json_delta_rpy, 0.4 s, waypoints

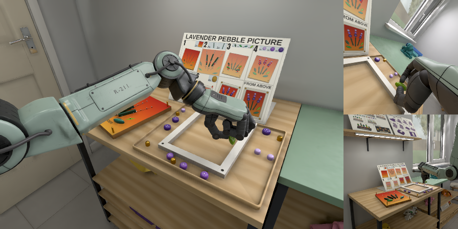R 498 -360 68, 3 -23 -97, 15 -96 23, 4, tips 22 38 129, 25 70 131, 8 53 78, -13 50 69. Base. Camera 50 -395 416, 77 37 -52, 40 -91 -6

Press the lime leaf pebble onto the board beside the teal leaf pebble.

{"arm": {"position": {"x": 13.6, "y": 92.4, "z": 6.0}, "rotation": {"roll": -0.1, "pitch": -0.3, "yaw": 26.7}, "grip": 0.00, "thumb": {"thumb_x": 0.7, "thumb_y": 4.9, "thumb_z": -2.1}, "index": {"index_x": 0.7, "index_y": -3.8, "index_z": -1.8}, "middle": {"middle_x": 0.0, "middle_y": 0.0, "middle_z": -0.1}, "ring": {"ring_x": 0.0, "ring_y": -0.4, "ring_z": 0.5}}}
